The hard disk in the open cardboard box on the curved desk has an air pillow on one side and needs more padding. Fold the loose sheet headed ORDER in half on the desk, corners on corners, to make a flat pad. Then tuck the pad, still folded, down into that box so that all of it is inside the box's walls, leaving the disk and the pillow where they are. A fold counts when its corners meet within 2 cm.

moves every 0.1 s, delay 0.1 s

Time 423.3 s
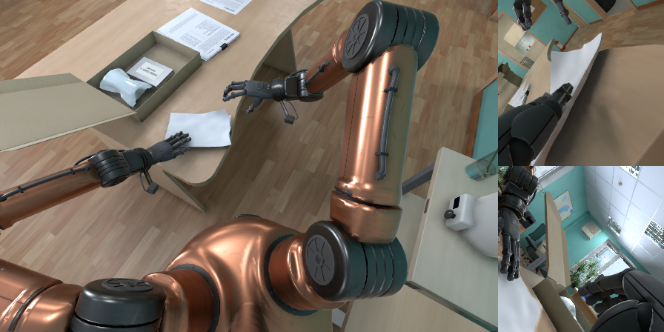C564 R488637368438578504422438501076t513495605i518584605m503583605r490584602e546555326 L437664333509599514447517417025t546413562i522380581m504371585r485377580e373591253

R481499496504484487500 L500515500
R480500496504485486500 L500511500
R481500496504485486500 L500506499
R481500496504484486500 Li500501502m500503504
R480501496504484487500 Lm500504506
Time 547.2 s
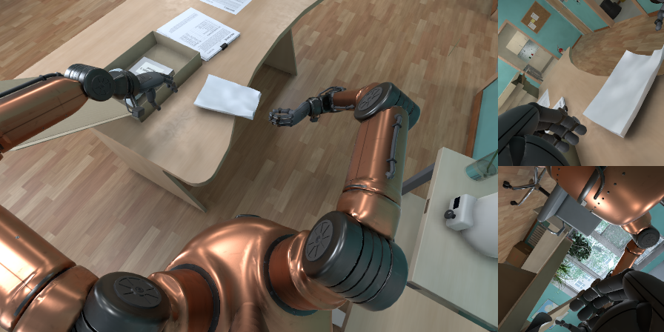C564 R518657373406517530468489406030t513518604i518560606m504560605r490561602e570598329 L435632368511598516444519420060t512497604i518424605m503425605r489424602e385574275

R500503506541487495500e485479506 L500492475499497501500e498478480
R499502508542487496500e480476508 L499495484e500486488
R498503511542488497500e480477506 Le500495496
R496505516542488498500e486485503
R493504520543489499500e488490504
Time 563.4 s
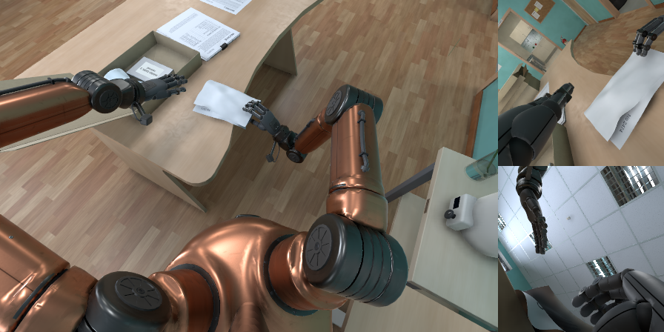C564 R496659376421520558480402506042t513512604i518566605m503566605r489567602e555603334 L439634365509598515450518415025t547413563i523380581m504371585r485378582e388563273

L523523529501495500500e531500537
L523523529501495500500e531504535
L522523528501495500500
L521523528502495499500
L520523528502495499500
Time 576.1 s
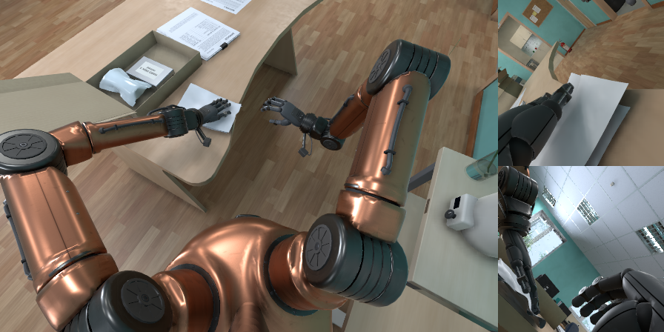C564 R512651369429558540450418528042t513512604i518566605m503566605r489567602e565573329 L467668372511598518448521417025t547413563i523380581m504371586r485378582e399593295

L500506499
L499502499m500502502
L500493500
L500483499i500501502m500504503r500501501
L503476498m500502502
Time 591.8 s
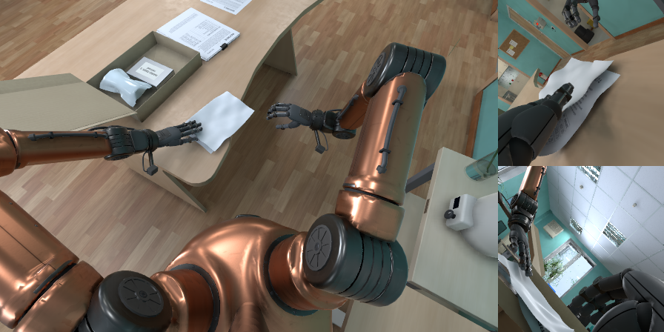C564 R517653363423561518440421514042t513512604i518566605m503566605r489567602e564574329 L442662346515598514429521433025t547413563i522379582m503371585r485377581e390567279

L496476509500502500500
L494474515500503500500
L492473519500504500500e523478507
L491474518500504500500
L493479514500503500500
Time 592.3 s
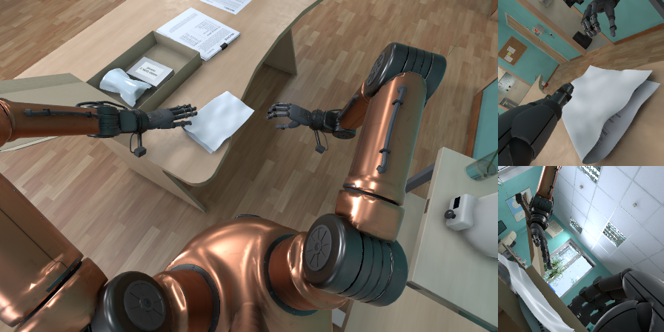C564 R517652363423561518440421514042t513512604i518566605m503566605r489567602e564574329 L439649353516598514425521437025t547413563i522379582m503371585r485377581e401554282

L496488508
L499496503
hold
hold
R491503504500505500500t500495500i500506500m500506500r500505500
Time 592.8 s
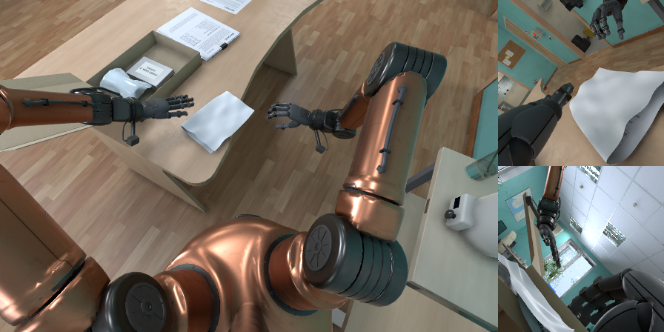C564 R517652363423561518440421514042t513512604i518566605m503566605r489567602e564574329 L438644356516598513424521438025t547413563i522379582m503371585r485377581e405551283

R482507508500511500500t500487500i500513500m500513500r500513500
R479508509500514501500t500488500i500512500
R480508509501515501500
R479508509501515501500 L500500499
R479508509501514501500
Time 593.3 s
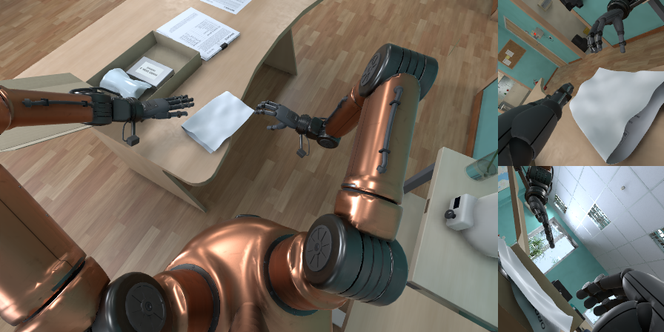C564 R509656368427561532445420525066t512500604i518579606m503579605r489580602e562576330 L438645356516598513424521438025t547413563i522379582m503371585r485377581e405551283

R479508509500514501500
R479507509500514501500
R481506508500512500500
R483504508500508499500
R486502508499504499500
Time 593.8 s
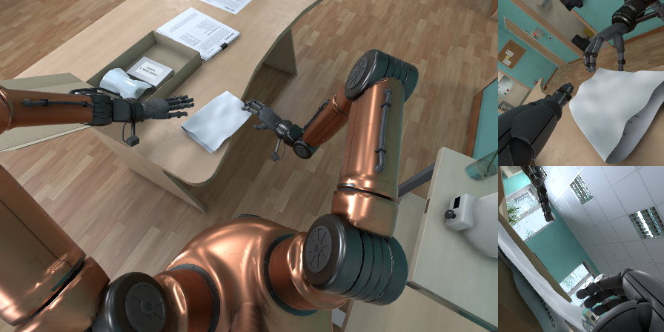C564 R497660374438560551454420538068t513499604i518579606m503579605r489580602e558581333 L438645356516598513424521438025t547413563i522379582m503371585r485377581e405551283

R489499509499502499500
R490498508499501498500
R490498508498500498500
R491499508498500498500
R491498507499500498500
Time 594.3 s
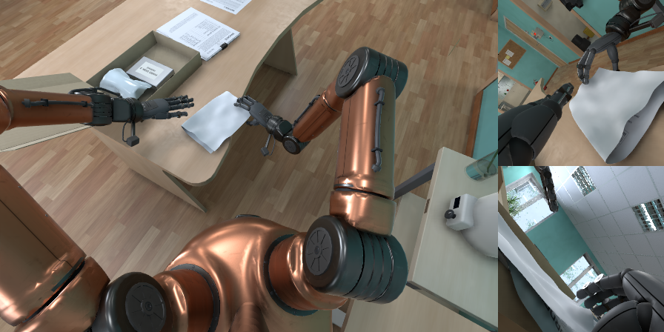C564 R491661378441563551453422541068t513499604i518579606m503579605r489580602e554580334 L438645356516598513424521438025t547413563i522379582m503371585r485377581e405551283

hold
R498499501
hold
R500500500
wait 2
R500500500498500498500t500506500i500490500m500490500r500490500
R500501500495500495500
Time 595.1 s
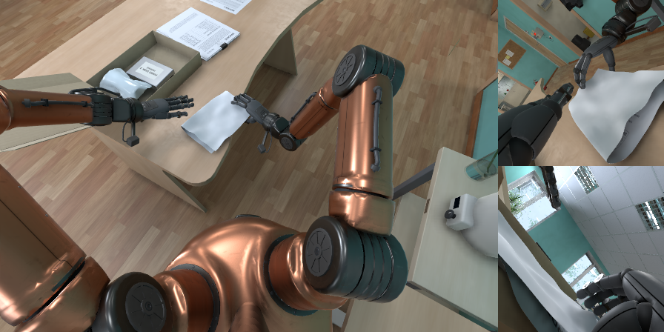C564 R489660380442564550452423542068t513499604i518579606m503579605r489580602e552579334 L438645356516598513424521438025t547413563i522379582m503371585r485377581e405551283

R499501500493500492500t500506500i500496500m500495500r500496500
R499501500492500491500t500505500i500497500m500497500r500497500
R499501501491500490500t500501500i500500499m500499500r500496500
R499501501491500489500t501516499i500491499m500495499r500493500
R499501501491500489500t502531495i499483498m500490498r500494500
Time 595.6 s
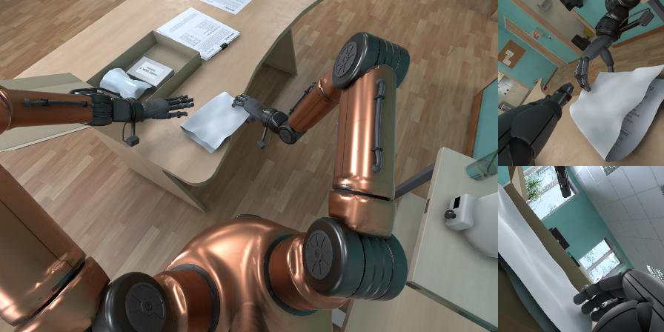C564 R489662380451576542443435550052t513506604i518570606m503570605r489571602e549571333 L438645356516598513424521438025t547413563i522379582m503371585r485377581e405551283

R498500501491500490500t502532493i499481497m500489498r500494500
R499499501492500491500t501518495m500490499r500491500
R499499500492500491500t500502500i500494499m500492500r500489500
R499499500491500489500t499493503i500498501m500496501r500491500
R499498500489500488500t499492503r500494500
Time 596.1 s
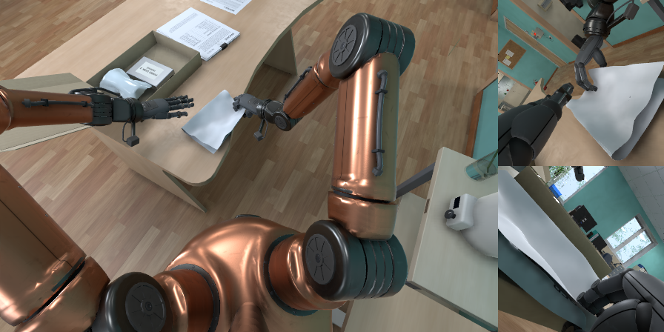C564 R489662380466589529432455559010t514534600i517555603m503558604r489560603e544562330 L438645356516598513424521438025t547413563i522379582m503371585r485377581e404551283

R499498500488500487500t499495502i501498501m500497501r500496500
R498497500488500486500t499497501m500497500r500496500
R498497500488500486500m500497500
R499497501489500488500m500497500r500497500
R501498502494500493500t500499500
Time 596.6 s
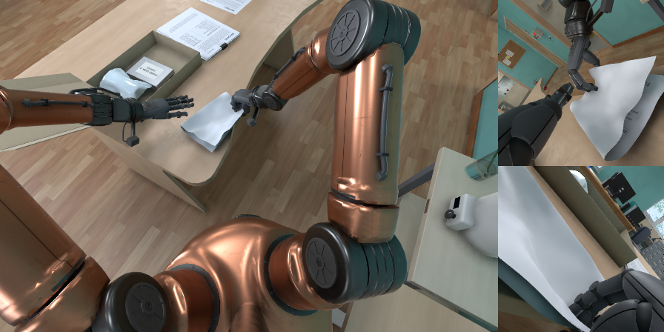C564 R489660380491599508425488565016t513525604i518553605m503555605r489550603e541555327 L438645356516598513424521438025t547413563i522379582m503371585r485377581e405551283

R501499501498500497500
hold
hold
hold
Rt500499500
Rr500499500
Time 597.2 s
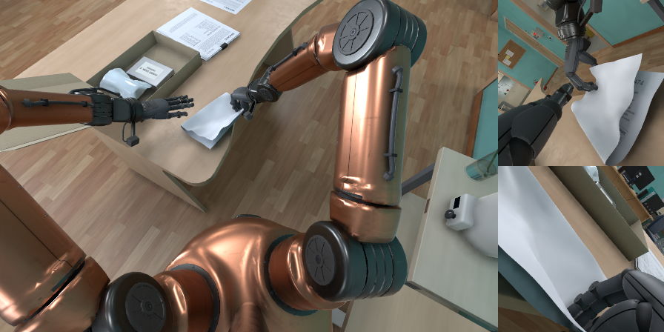C564 R489660380498600502424497565016t513524604i518552605m503553605r489548603e544556327 L438645356516598513424521438025t547413563i522379582m503371585r485377581e404551283

R499500499498500498500
R498500501494500493500
R499499503491500488500e517520508
R499498503489501487500
R499498503488501487500
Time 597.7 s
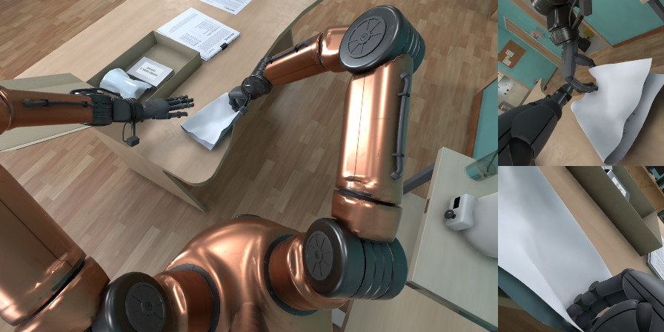C564 R488660380507600494425509565016t513523604i518552605m503552605r489547603e548561329 L438645356516598513424521438025t547413563i522379582m503371585r485377581e404551283

R497498502488500487500
R496499502488499487500
R497499502489500487500
R497500502489500486500
R497500502488500486500
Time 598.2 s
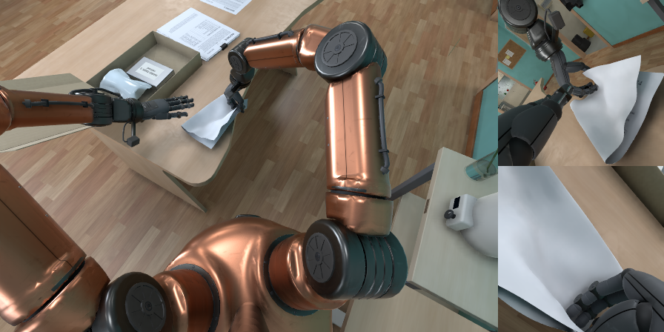C564 R488659381533590471432544559016t513523604i518552605m503552605r489547603e540569333 L438645356516598513424521438025t547413563i522379582m503371585r485377581e404551283

R497500501490500489500
R499500500495500494500
hold
hold
R500500500
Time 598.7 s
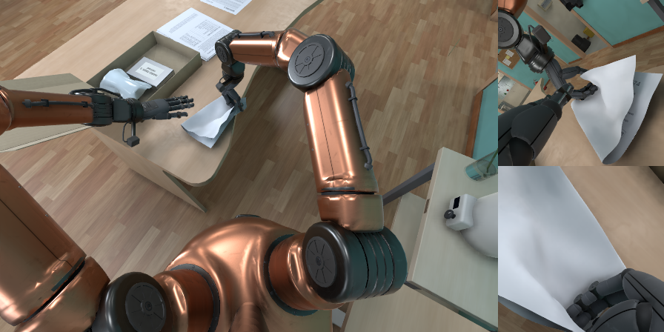C564 R487658381544581461439559553016t513523604i518552605m503552605r489547603e530576335 L438645356516598513424521438025t547413563i522379582m503371585r485377581e404551283

hold
hold
hold
R501500500501500501500
R502500499505500505500
R503500498509500510500
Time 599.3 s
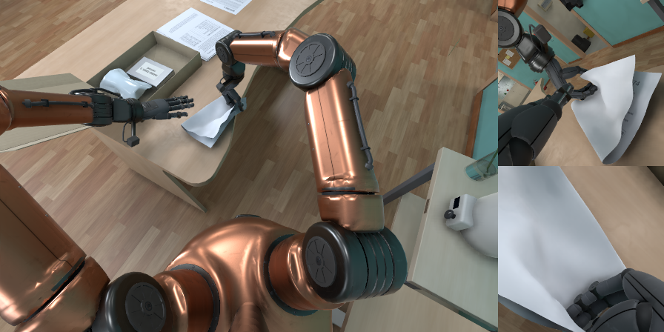C564 R488658381543582463438557554016t513523604i518552605m503552605r489547603e530575335 L438645356516598513424521438025t547413563i522379582m503371585r485377581e405551283

R503500497511500513500
R503500497511500514500
R503500497512500513500
R503501497512500513500
R503501497511500513500
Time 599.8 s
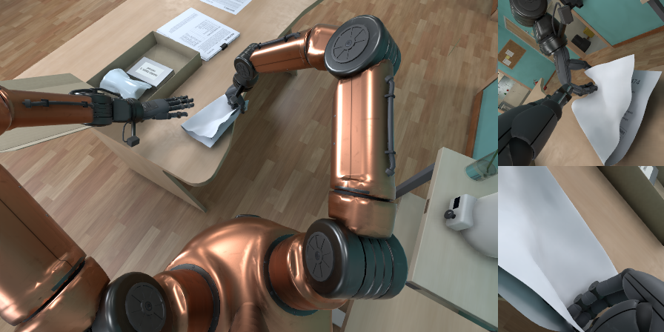C564 R488659380522596482428528563016t513523604i518552605m503552605r489547603e544566332 L438645356516598513424521438025t547413563i522379582m503371585r485377581e404551283

R503501498511500513500
R503502498511500512500
R501503496509499511500
R501496497507499509500
R501485499505500507500
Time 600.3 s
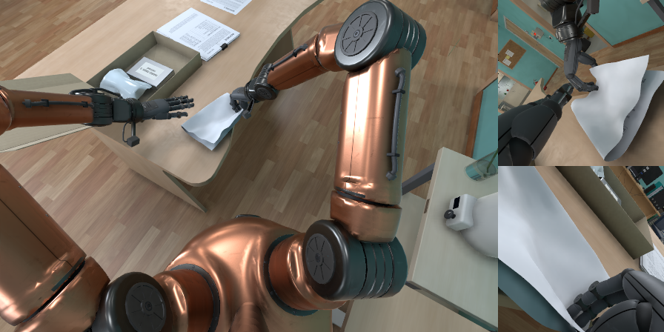C564 R489660380500600500424500565016t513523604i518552605m503552605r489547603e545558328 L438645356516598513424521438025t547413563i522379582m503371585r485377581e404551283

R501478500504501505500
R501476500503500503500
R504476498504498505500
R510477494506496508500e519488488
R517483490508492511500e524493489
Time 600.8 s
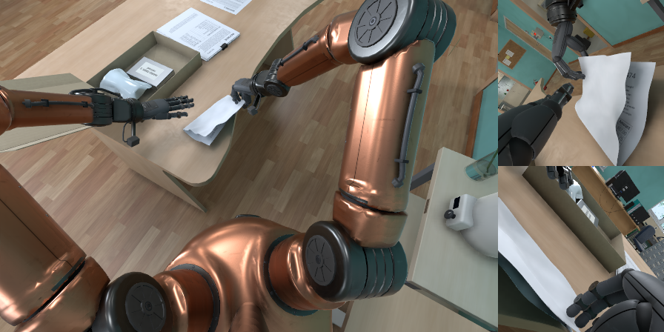C564 R490649380491599507424488564016t513523604i518552605m503552605r489547603e546549322 L438645356516598513424521438025t547413563i522379582m503371585r485377581e405551283

R523492487509489514500
R527499485509487516500
R528501485509487516500t500490501i500513501m500513500r500517500
R527502484509487516500t500486501i500517501m500515500r500522500
R527504484509487516500i500514500m500514500r500519499
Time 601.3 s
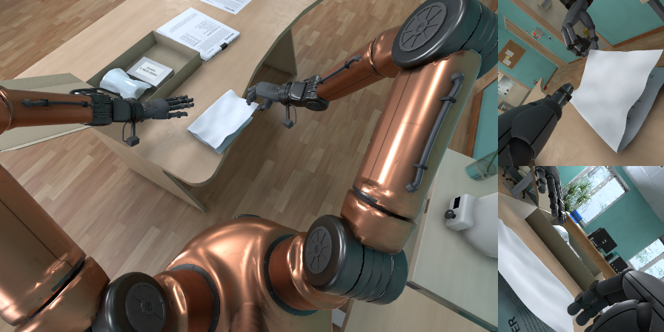C564 R502644372460590519421455542027t513519604i518559606m503559605r489556603e562550319 L438645356516598513424521438025t547413563i522379582m503371585r485377581e404551283

R526509485508487517500
R525515487507489519500
R523518488506490519500
R520517489505491517500
R514512492503494512500
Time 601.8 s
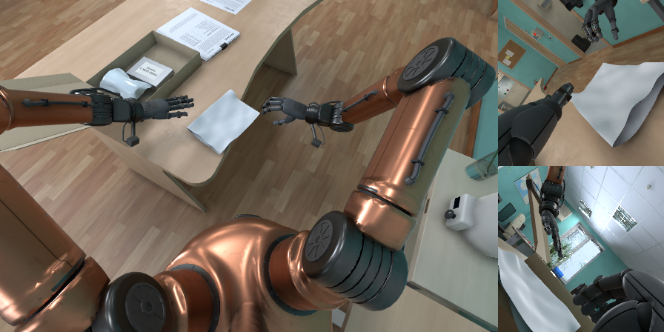C564 R515650365429568519435427518047t513509605i518569605m503569605r489569602e575568322 L438645356516598513424521438025t547413563i522379582m503371585r485377581e404551283

R506506496
R500501499501500501500
hold
hold
R507500509500503501500 L513502501500489500500
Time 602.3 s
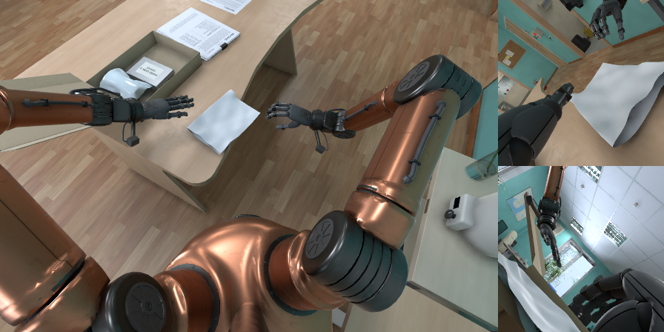C564 R517653363423562518440421514047t513509605i518569605m503569605r489570602e578577323 L438645356516598513424521438025t547413563i522379582m503371585r485377581e405551283

R513500518500506501500 L526506502501479500500
R512501517500506501500 L526508498499481500500
R508500512500505501500 L517506495498487500500
R507500510501504501500 L512501498500489500500
R507500509501503500500 L509499500501489500500
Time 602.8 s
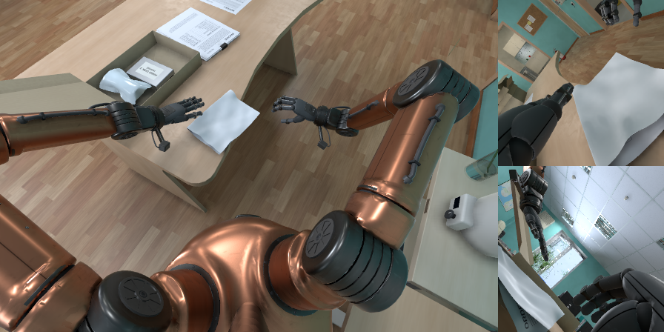C564 R522653371424560524443420519047t513509605i518569605m503569605r489570602e579579322 L448648356512598516444520419025t547413563i522379582m503371585r485377581e392563278

R506501509500503500500 L512499501501489500500e490532500
R507501510500504501500 L514501501501488500500e498523506
R511501515500506501500 L522504501500481500500e503532515
R516501522501508501500 L533507500500473500500e517540531
R518502526501509502500 L539507500501468500500e532532543
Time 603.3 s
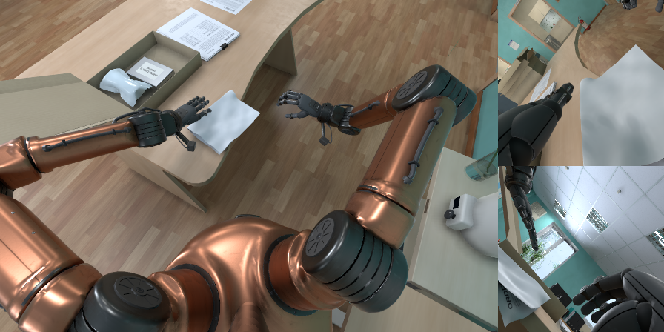C564 R527654378426559531446419523047t513509605i518569605m503569605r489570602e580582323 L457649356507598519470520407025t547413563i522379582m503371585r485377581e385584279

R517502524500509502500 L540506501501467500500
R511500515500506501500 L540506500500467501500
L540508500500467501500
L538510499500469501500e566512538
R500499500 L535512499500472501500e566500530
